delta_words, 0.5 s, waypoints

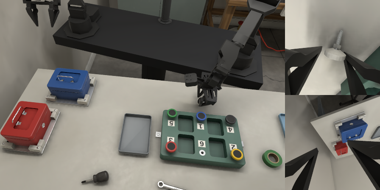R -413 515 795, -3 84 -55, 99 -5 -15, 66. L 267 728 555, -18 98 4, -5 4 -100, 47. Camera 748, 2 78 62, 100 -2 0

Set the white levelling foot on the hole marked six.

R right 0 tipaway 0 L right 4 down 2 near 4 tipnear 3 cw 1 tipright 34
